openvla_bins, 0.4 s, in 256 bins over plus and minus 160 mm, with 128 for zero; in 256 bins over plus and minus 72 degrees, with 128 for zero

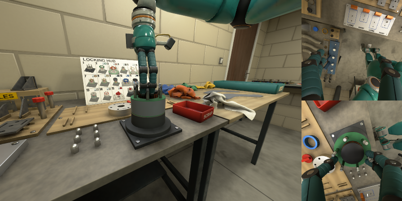R -17 -40 294, 0 97 26, 21 25 -94, 67, tips 0 -43 145, 12 41 147, -12 41 147. L -460 -191 -229, 0 97 26, 77 -17 62, 126, tips 0 75 145, 12 -74 147, -12 -74 147. Base. Head -40 15. Camera 1019, 0 -97 -26

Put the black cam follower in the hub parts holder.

128 131 129 128 128 128 104 128 133 128 128 123 128 128 123 128 128 128 128 128 128 128 255 128 128 128 128 128 128 128 128 128 128 128 128 128 128
